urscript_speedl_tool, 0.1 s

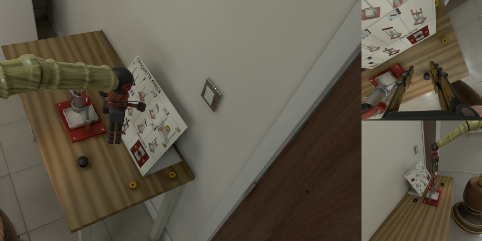R -46 977 722, -1 100 1, 9 1 -100, 47. Base. Camera 1944, 16 75 64, 98 -20 0

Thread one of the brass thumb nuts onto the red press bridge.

speedl(in_tool([0.104, 0.150, 0.141, -0.01, 0.00, -0.02]), a=5)
rq_move(164)
set_base([0.000, 0.000, 0.00])
